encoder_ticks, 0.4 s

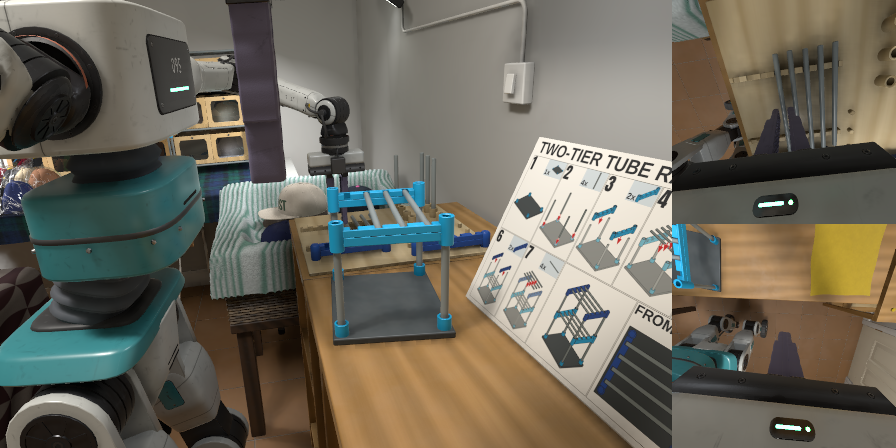R joints 141 80 -105 120 -63 116 -135, 299 -366 341, 0 -1 -100, 0 -100 1, 0. L joints 92 75 -111 113 -97 73 -45, 383 374 55, 0 1 -100, 99 11 0, 15. Torso joints 383. Base. Camera 333 -706 406, 4 95 -32, 100 -6 -6
3657,2956,853,3419,1332,3366,517,0,3098,2904,789,3332,944,2880,1533,15,383,0,0,2048

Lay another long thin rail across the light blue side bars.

3657,2956,853,3419,1332,3366,517,0,3056,2886,775,3313,915,2832,1546,15,383,0,0,2048
